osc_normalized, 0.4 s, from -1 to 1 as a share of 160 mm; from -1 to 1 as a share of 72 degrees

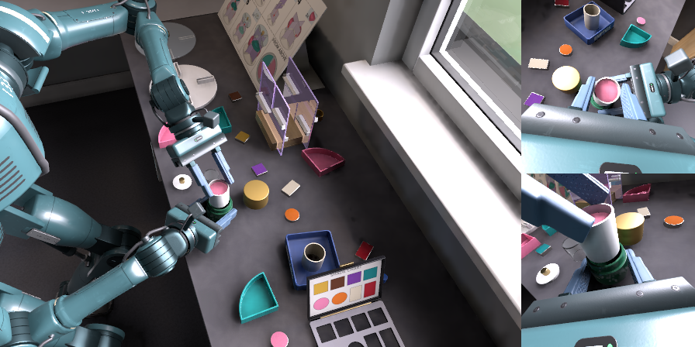R 458 68 770, 50 79 -36, 84 -54 0, 57. L 457 69 853, 48 -55 -68, -75 -66 0, 43. Base. Camera 510 -493 1631, 4 61 -79, 100 1 5

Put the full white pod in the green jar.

[0.000, 0.000, 0.000, 0.000, 0.000, 0.000, 0.13, 0.002, 0.002, -0.157, 0.000, 0.000, 0.000, 0.29, 0.000, 0.000, 0.000]
